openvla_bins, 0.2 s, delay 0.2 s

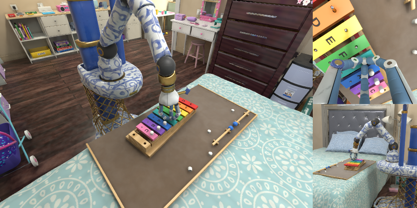R 68 61 714, 13 82 56, -21 57 -79, 11, tips 0 -15 144, 11 6 143, -13 6 144. Base. Camera 597, 1 -77 -64

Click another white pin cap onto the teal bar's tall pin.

129 124 120 127 129 128 34 128 126 129 131 130 130 126 130 129 128 128 128
